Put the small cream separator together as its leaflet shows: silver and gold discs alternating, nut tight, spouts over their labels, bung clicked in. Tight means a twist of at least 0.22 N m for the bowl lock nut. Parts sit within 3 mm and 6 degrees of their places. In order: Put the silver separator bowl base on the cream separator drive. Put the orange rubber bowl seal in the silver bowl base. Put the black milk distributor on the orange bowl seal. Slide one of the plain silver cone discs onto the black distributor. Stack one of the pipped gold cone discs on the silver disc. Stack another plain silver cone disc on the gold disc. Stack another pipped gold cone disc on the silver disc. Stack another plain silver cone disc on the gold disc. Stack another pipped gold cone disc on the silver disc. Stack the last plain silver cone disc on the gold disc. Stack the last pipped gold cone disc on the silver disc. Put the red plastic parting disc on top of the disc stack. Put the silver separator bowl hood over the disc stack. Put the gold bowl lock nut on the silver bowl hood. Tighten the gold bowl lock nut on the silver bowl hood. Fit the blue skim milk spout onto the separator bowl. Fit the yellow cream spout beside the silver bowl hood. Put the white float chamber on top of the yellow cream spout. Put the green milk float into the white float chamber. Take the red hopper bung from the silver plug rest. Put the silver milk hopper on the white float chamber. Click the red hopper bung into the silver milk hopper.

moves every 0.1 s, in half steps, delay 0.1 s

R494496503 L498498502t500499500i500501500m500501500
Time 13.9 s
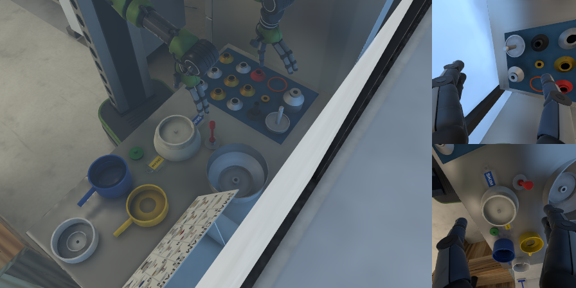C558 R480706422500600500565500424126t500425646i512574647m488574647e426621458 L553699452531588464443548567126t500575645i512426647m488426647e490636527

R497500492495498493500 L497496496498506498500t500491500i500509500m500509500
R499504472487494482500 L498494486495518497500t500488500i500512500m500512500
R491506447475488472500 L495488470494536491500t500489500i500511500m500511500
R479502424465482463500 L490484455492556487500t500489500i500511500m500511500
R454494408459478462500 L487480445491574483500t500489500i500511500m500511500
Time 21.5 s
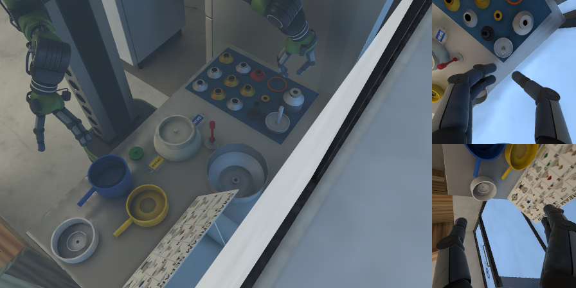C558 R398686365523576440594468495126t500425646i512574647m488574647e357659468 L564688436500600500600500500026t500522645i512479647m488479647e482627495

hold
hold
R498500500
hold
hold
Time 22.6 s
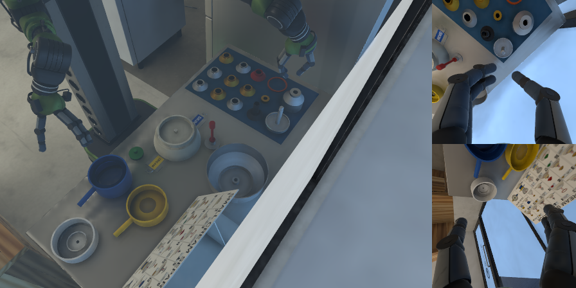C558 R398688365523576440594468495126t500425646i512574647m488574647e357662468 L564691436500600500600500500026t500522645i512479647m488479647e483630495

R498560502e500552500 L498560502e504546497
R498560502e500552500 L498562502e504548497
R498556502e500552498 L498556502e502548498
R498550502e502552498 L498550502e502548498
R498550502e501552496 L498550502e502548498
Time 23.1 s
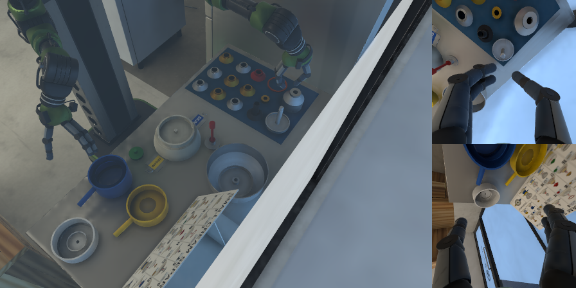C558 R398701365523576440594468495126t500425646i512574647m488574647e356673469 L564704436500600500600500500026t500522645i512479647m488479647e483641495

R498552502e501552496 L498550502e502548498
R500552500e501552496 L498550502e502548498
R500550500e501552496 L498548502e502548498
R500548500e501552496 L498548502e502548498
R498548502e502552498 L498548502e502548498
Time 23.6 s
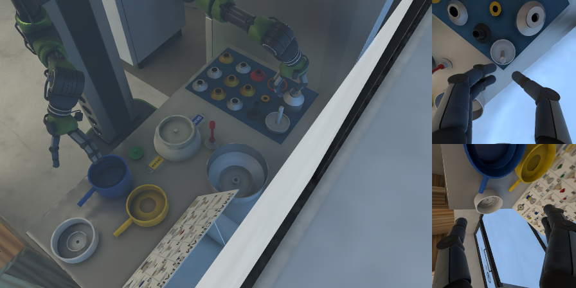C558 R398712365523576440594468495126t500425646i512574647m488574647e357684468 L564715436500600500600500500026t500522645i512479647m488479647e483652495

R498550502e502552498 L498550502e502548498
R498550502e502552498 L498548502e502548498
R498546502e502552498 L498546502e502548498
R498538502e503552495 L498536502e502550498
R498524502e503540495 L498524502e502536498
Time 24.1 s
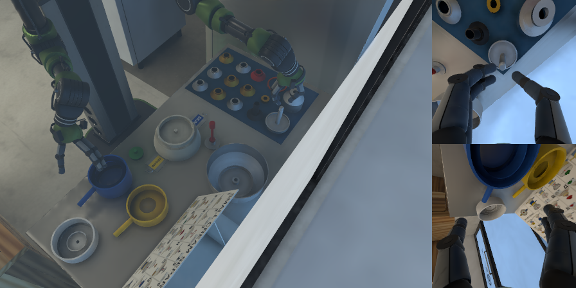C558 R398723365523576440594468495126t500425646i512574647m488574647e357695468 L564725436500600500600500500026t500522645i512479647m488479647e483663495

hold
hold
hold
hold
hold
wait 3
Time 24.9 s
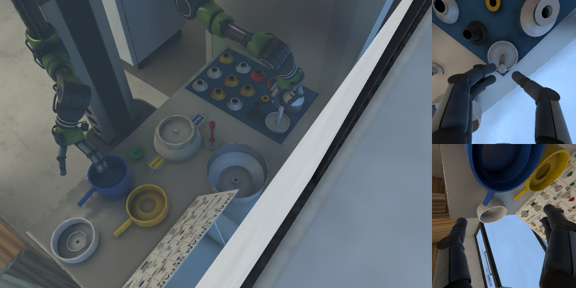C558 R398724365523576440594468495126t500425646i512574647m488574647e357698468 L564727436500600500600500500026t500522645i512479647m488479647e483666495

L498518500
L496538499
L496554499
L498556498
L498552500
L498546502
